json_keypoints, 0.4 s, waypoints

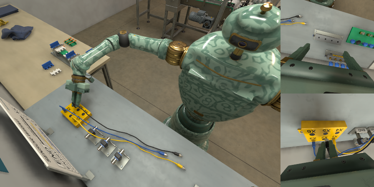R 588 -538 935, 66 25 -71, -34 94 2, 13. L 539 221 1113, 0 0 -100, 0 100 0, 110. Base. Camera 682 -21 1531, -47 -38 -79, -61 79 -2
{"right": {"points": [509.1, -568.2, 1020.1, 593.3, -553.3, 934.4, 582.3, -522.7, 935.0]}, "left": {"points": [538.8, 221.2, 1233.1, 538.6, 286.2, 1113.1, 538.7, 156.2, 1113.1]}, "base": [0.0, 0.0, 0.000]}

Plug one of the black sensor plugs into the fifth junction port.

{"right": {"points": [509.5, -568.7, 1008.7, 591.4, -548.2, 922.9, 584.4, -529.0, 923.2]}, "left": {"points": [538.7, 221.0, 1233.1, 538.7, 286.1, 1113.2, 538.7, 156.1, 1113.1]}, "base": [0.3, 0.0, 0.000]}
